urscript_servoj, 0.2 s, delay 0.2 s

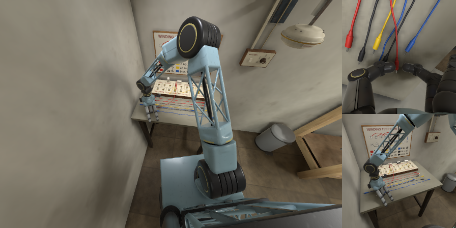R joints -5 44 30 104 -31 42 -139, 635 297 10, -4 -1 -100, -98 -19 4, 14, tips 0 -20 157, 30 124 157, 0 17 159, -30 123 158. Torso joints 445. Base. Camera 13 195 786, 58 -7 -81, -12 -99 0
servoj([-0.0796, 0.7759, 0.5266, 1.8191, -0.5354, 0.7356, -2.4298])
rq_move(231)
set_thumb([0.000, -0.020, 0.157])
set_index([0.030, 0.124, 0.157])
set_middle([0.000, 0.017, 0.159])
set_ring([-0.030, 0.123, 0.158])
set_torso([0.445])
set_base([0.000, 0.000, 0.0000])

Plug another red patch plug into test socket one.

servoj([-0.0815, 0.7594, 0.5178, 1.8831, -0.5459, 0.6905, -2.4030])
rq_move(229)
set_thumb([0.000, -0.021, 0.157])
set_index([0.030, 0.125, 0.157])
set_middle([0.000, 0.019, 0.160])
set_ring([-0.030, 0.124, 0.157])
set_base([0.000, 0.000, 0.0001])
